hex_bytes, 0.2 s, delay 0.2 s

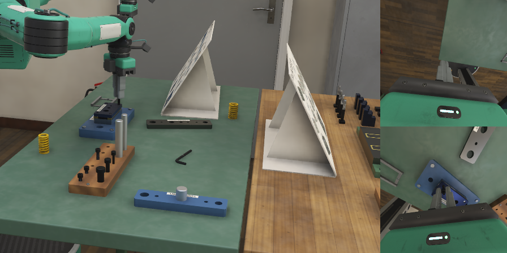R -198 488 1640, 0 100 0, 65 0 -76, 12. L -229 400 2201, 0 100 0, -14 0 -99, 0. Base. Camera 582, 2 34 94, 100 -5 0

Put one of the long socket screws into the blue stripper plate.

8037FC849800800800FFF800800800800800800FFF800800800
